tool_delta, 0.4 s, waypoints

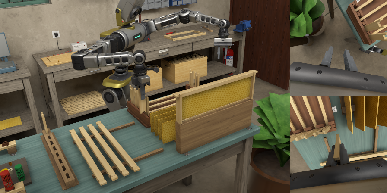R -53 599 1291, 0 100 0, 48 0 -87, 9. L 463 561 1744, -8 96 -28, -96 0 28, 30. Base. Camera 801, -3 42 91, 100 6 0

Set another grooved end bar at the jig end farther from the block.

R624499499500501445491 L500500500500500500500 B500500500
